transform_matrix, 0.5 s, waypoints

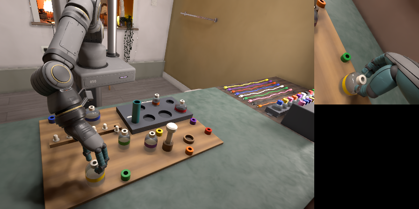R 619 -200 816, 0 0 -100, 95 31 0, 29, tips 13 19 105, 18 60 106, 4 60 105. Base. Camera 919 -292 1177, -64 57 -51, 60 79 13
matrix: -0.308 0.951 0.000 0.619 0.951 0.308 -0.002 -0.200 -0.002 -0.001 -1.000 0.816; gripper: 0.029; thumb: 0.013 0.019 0.105; index: 0.018 0.060 0.106; middle: 0.004 0.060 0.105
base: 0.000 0.000 0.000

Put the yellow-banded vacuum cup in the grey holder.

matrix: -0.307 0.952 0.000 0.619 0.952 0.307 -0.003 -0.200 -0.003 0.000 -1.000 0.814; gripper: 0.013; thumb: 0.013 0.029 0.105; index: 0.018 0.053 0.106; middle: 0.004 0.050 0.105
